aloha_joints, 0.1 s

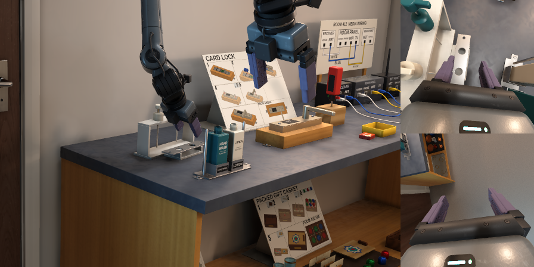R joints 35 47 -47 96 -69 -17 -124, 477 -202 378, 14 41 -90, 88 -47 -8, 94. L joints -11 49 -67 71 26 -54 -58, 135 537 94, 18 63 -75, 92 -38 -10, 58. Torso joints 786. Camera 582 -1376 580, -20 95 -25, 97 22 6
[-0.195, 0.853, -1.176, 1.234, 0.456, -0.945, -1.013, 0.62, 0.620, 0.823, -0.826, 1.680, -1.208, -0.297, -2.170, 1.00, 0.786]

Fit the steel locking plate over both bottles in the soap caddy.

[-0.186, 0.812, -1.173, 1.141, 0.435, -0.891, -0.994, 0.62, 0.620, 0.824, -0.826, 1.680, -1.209, -0.296, -2.170, 1.00, 0.786]
